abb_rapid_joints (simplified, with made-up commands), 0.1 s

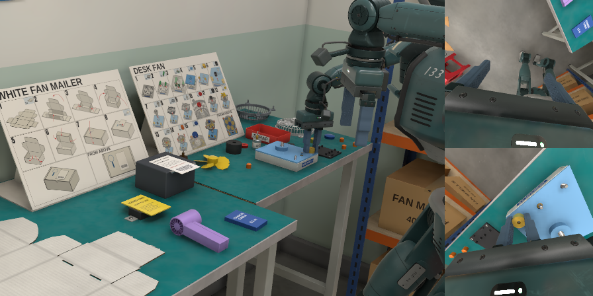R joints 83 108 -108 117 -99 67 77, 242 -500 47, -1 0 -100, 92 40 0, 22. L joints -18 125 42 122 -51 88 -130, 329 256 345, 0 0 -100, 0 -100 0, 110. Torso joints 398. Base. Camera 639 1371 679, -6 -94 -33, -100 4 8
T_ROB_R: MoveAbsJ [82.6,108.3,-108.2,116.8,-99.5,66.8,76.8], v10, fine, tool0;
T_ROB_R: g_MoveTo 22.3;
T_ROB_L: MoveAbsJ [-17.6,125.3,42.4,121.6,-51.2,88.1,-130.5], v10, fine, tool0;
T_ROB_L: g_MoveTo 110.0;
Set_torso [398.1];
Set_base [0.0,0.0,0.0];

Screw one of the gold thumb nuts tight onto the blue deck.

T_ROB_R: MoveAbsJ [82.8,108.0,-108.4,117.1,-100.4,67.3,105.5], v20, fine, tool0;
T_ROB_R: g_MoveTo 0.0;
T_ROB_L: MoveAbsJ [-17.7,125.4,42.5,121.5,-51.1,88.2,-130.5], v10, fine, tool0;
Set_torso [397.3];
Set_base [-0.1,0.0,0.0];
